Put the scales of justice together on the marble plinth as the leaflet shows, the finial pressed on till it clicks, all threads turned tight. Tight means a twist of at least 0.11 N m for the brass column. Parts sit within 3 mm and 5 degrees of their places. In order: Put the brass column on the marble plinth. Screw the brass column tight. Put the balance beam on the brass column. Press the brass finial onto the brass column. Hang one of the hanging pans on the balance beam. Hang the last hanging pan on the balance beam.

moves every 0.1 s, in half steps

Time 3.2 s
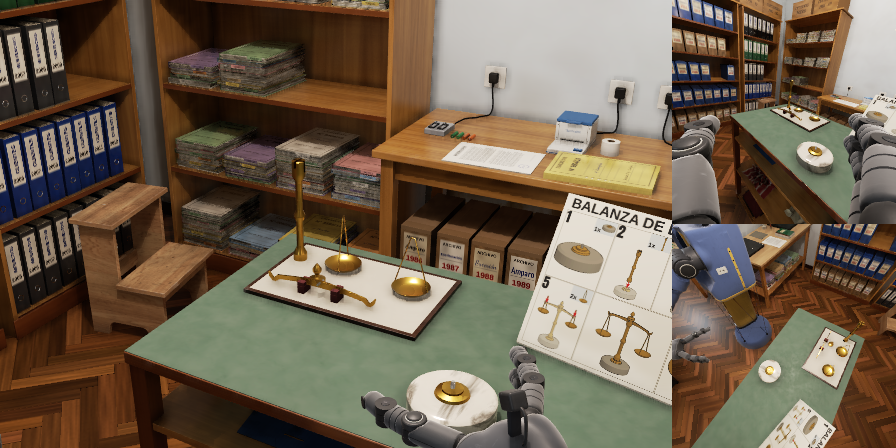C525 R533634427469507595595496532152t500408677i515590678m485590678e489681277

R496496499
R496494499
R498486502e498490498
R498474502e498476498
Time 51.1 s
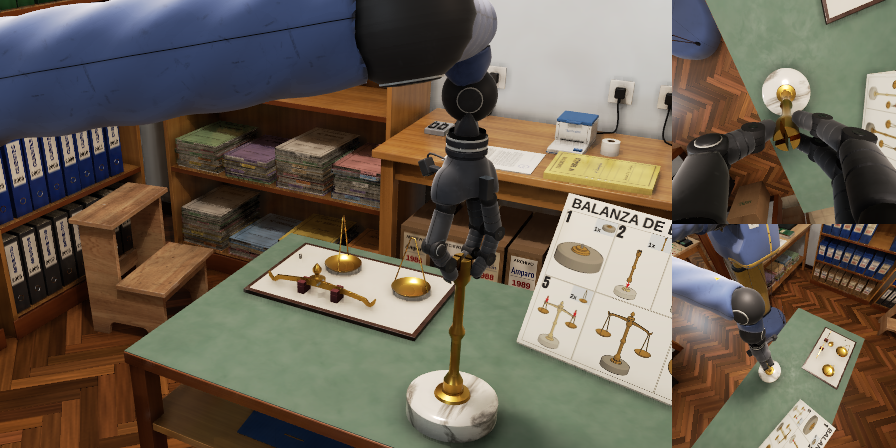C525 R547637506500600496579502561017t500480675i515519677m485520677e511525410

R496496497500516500500
R496496497500528500500e501500506
R496496499500540498500
R496496499500540498500
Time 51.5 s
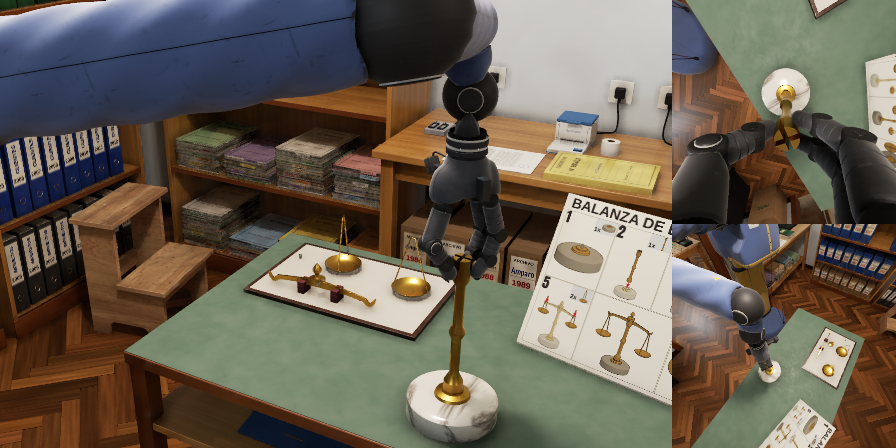C525 R547637506500600496589502545017t500480675i515518677m485521677e511525409

R496496497500532498500
R498496498498522500500
Rt500516494m500484495
R497496495500504500500
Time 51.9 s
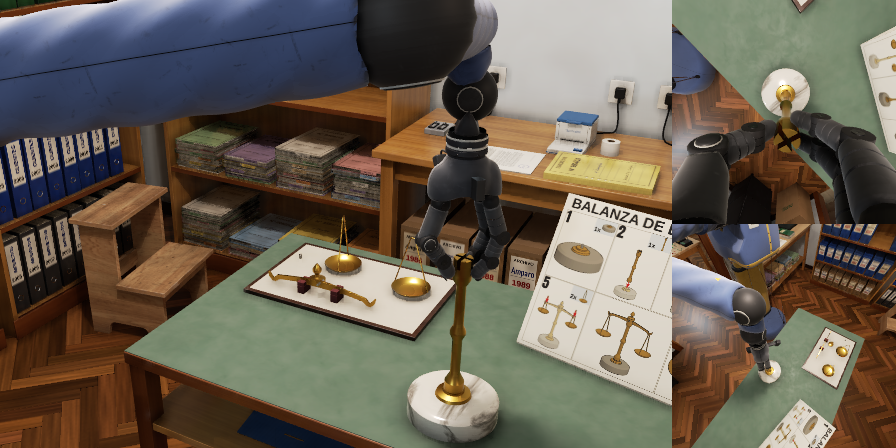C525 R547637506500600496595501531017t500480675i515517676m485522677e512526410

hold
Rt500515494i500491497
Rt500507498i500495499m500492498
R496494497t500499500i500499500m500499500
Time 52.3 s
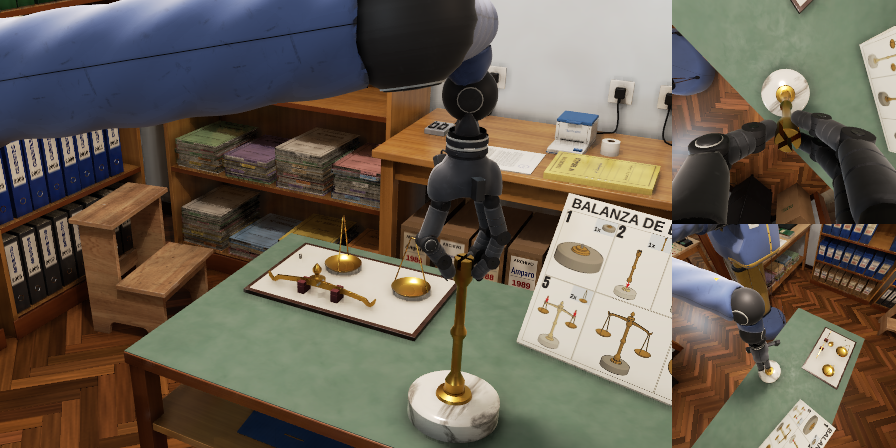C525 R547636506500600496595501530018t500480676i515518677m485523678e512526409

Rt500498500i500501500m500501500
Rt500497499i500502499m500502499
Rt500496499i500504499m500503499
Rt500492501i500510500m500507500
Rt500492501i500511500m500507500
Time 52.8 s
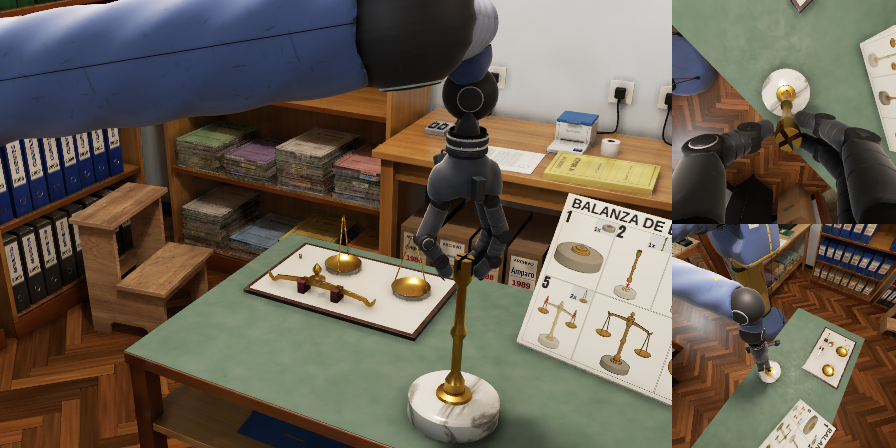C525 R547636506500600496596501530026t500476675i515522677m485527677e512526409

Rt500494501i500510500m500503500
Ri500504501
Ri500500501
hold
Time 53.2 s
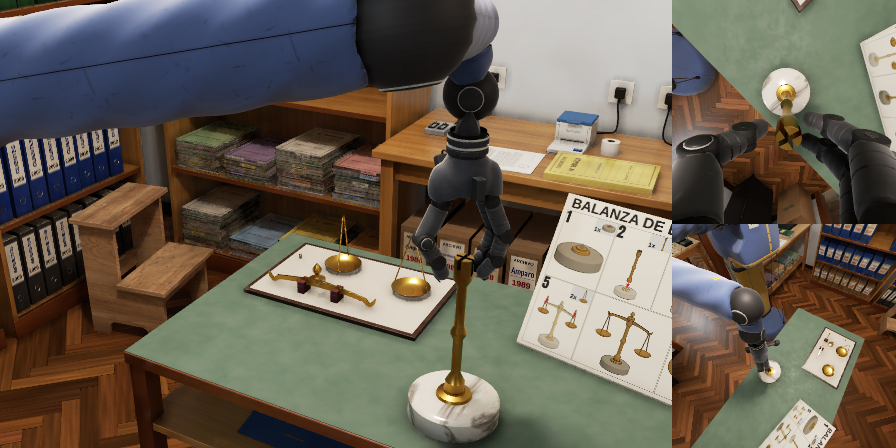C525 R547636506500600496596501530040t500469676i515532678m485531678e512526409

hold
hold
R494496501
hold
hold
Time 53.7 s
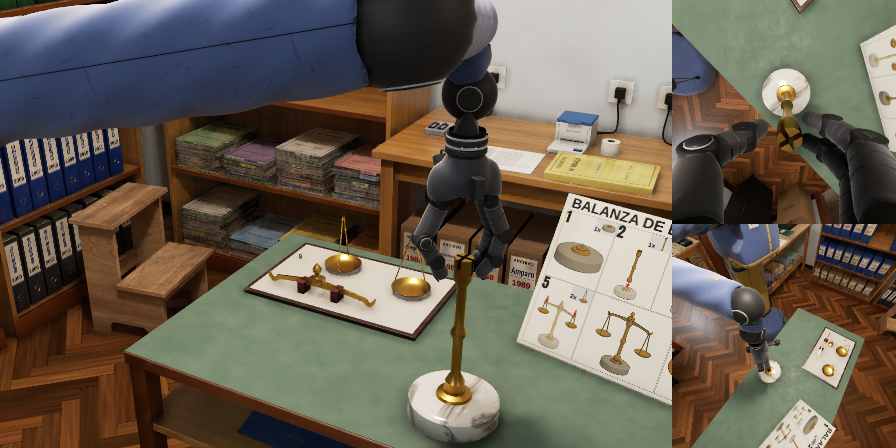C525 R547636506500600496595501530039t500469676i515531678m485531678e512526410

R496494499
R496482499e497480508
R496468501e494466511
R493454509500498498500e494468511
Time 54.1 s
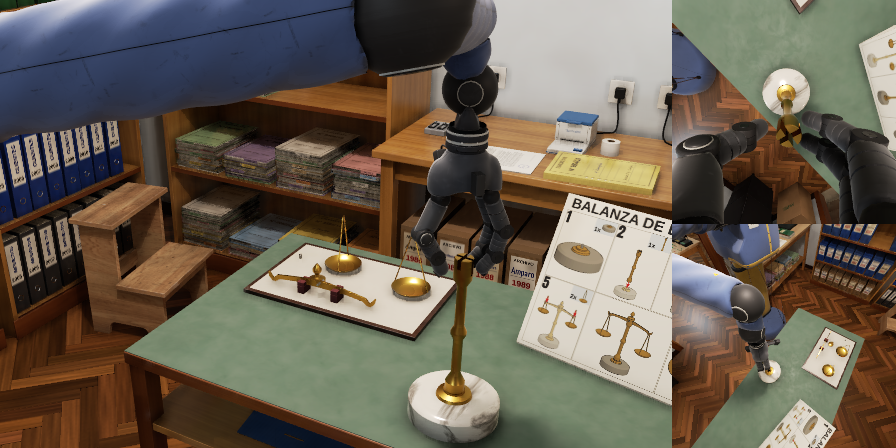C525 R547634506500600496595501530039t500469676i515531678m485531678e511522410

R489452517503494496500e495480503
R483476534507488491500e499492506
R476506553508482485500e504514511
R467534572509476483500
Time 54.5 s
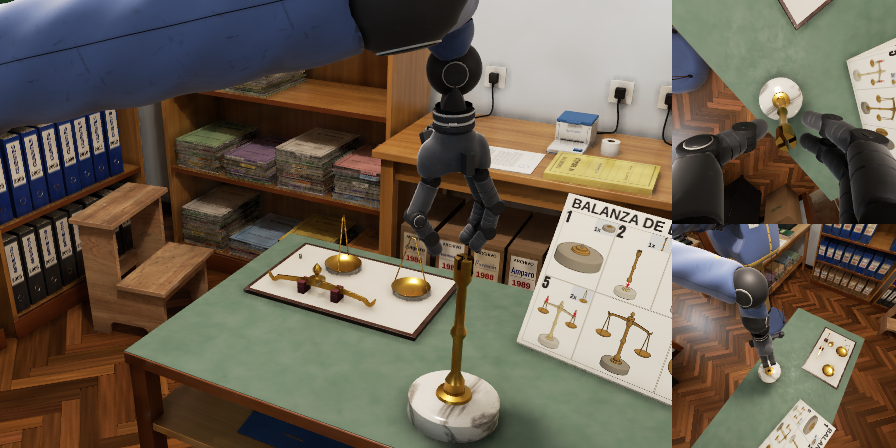C525 R544629513507600500592494538039t500469676i515531678m485531678e510519411

R461550587509472483500
R456556595508472487500
R452560596505472491500e507520574
R454562594503474494500e504516585
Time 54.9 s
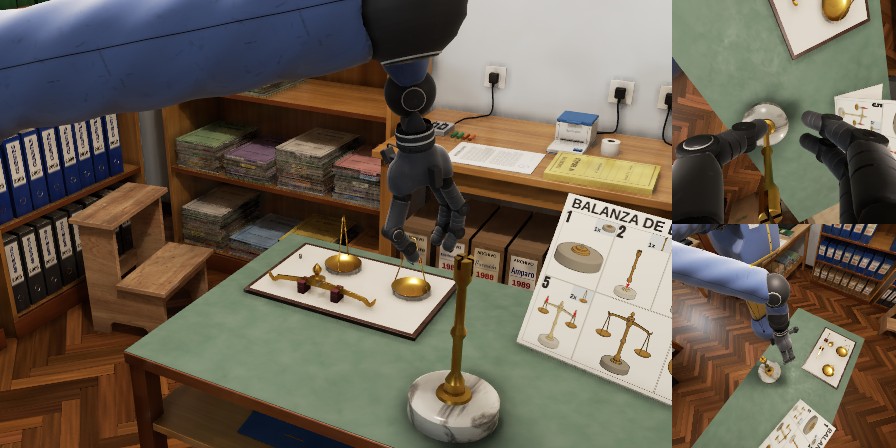C525 R537640530515599506584485553039t500469676i515531678m485531678e512523425

R454562594501476496500
R454564594498476498500
R452562594498476502500
R452564592495478503500e488532609
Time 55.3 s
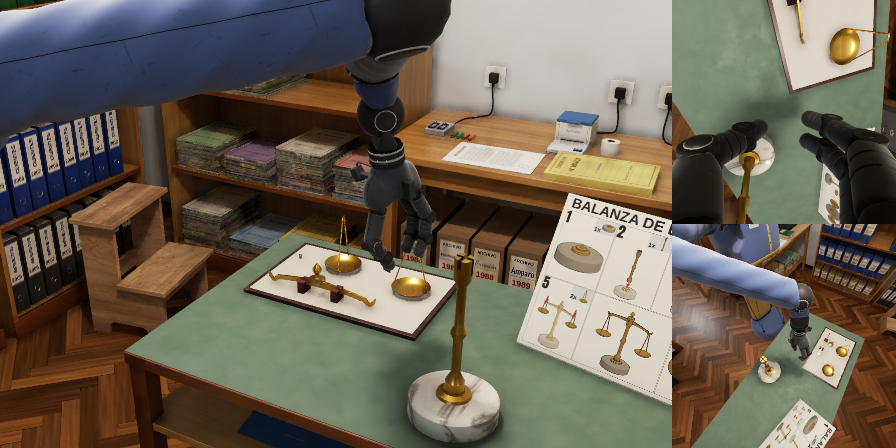C525 R527655553515599507571485569039t500469676i515531678m485531678e512528446

R452564592495478505500e481530612
R452564594495478505500
R452564592495480507500
R452564592495480509500
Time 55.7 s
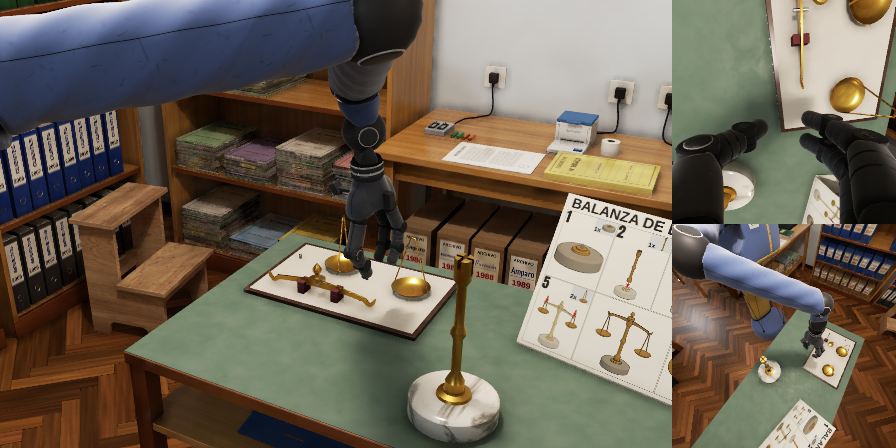C525 R518670572509600504560491579039t500469676i515531678m485531678e507535471

R455564588492480511500e458552617
R460562577495482509500e456548607
R467558562497486506500
R479546535499492504500
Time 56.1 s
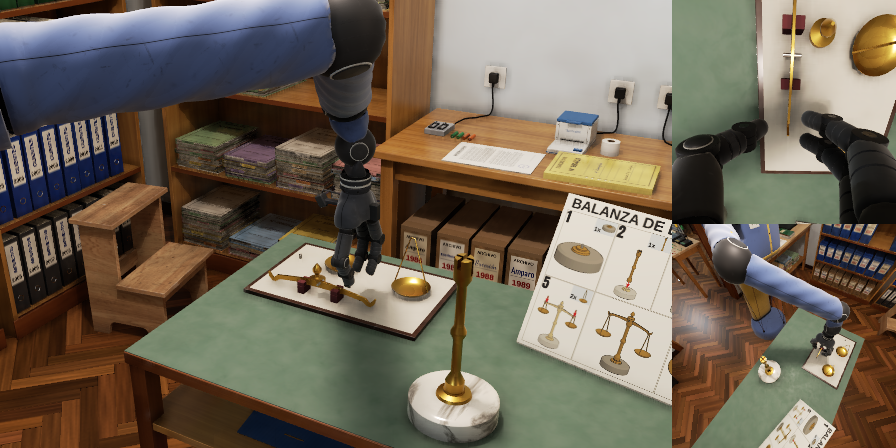C525 R510684589501600500550500587039t500469676i515531678m485531678e498545493

R490530515
R496514501
hold
R498496500
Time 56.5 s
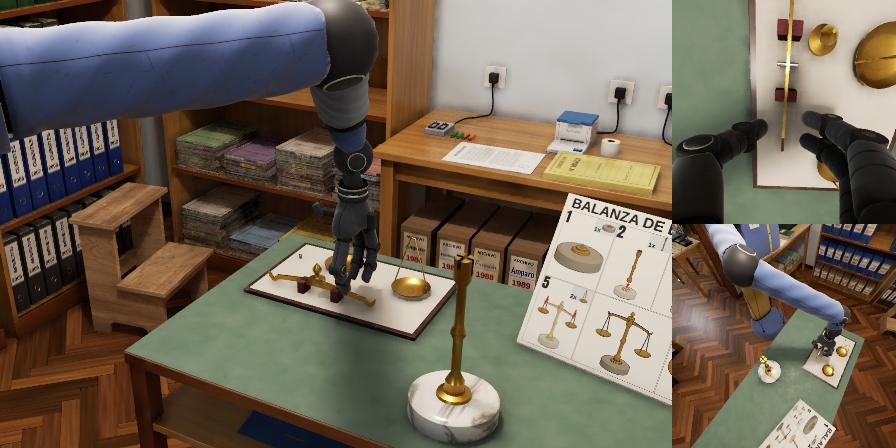C525 R509688591500600500549500587039t500469676i515531678m485531678e497548495

hold
hold
hold
hold
hold
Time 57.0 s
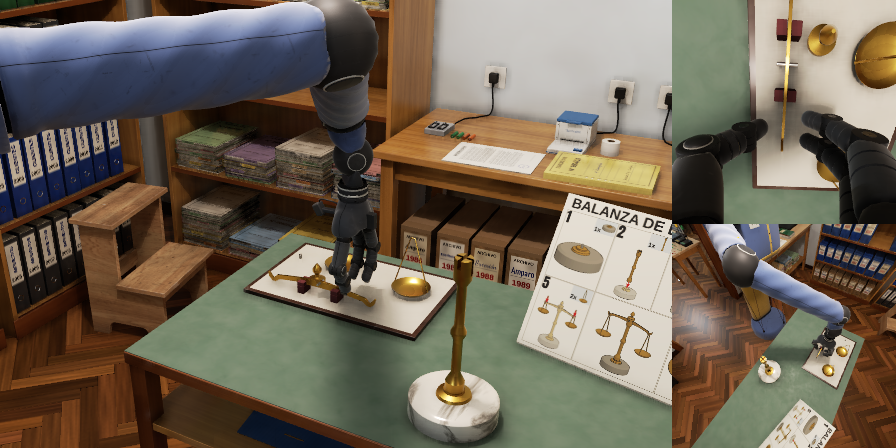C525 R509688591500600500549500587039t500469676i515531678m485531678e497548495

R498496498
R498498498
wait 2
R496496499
hold
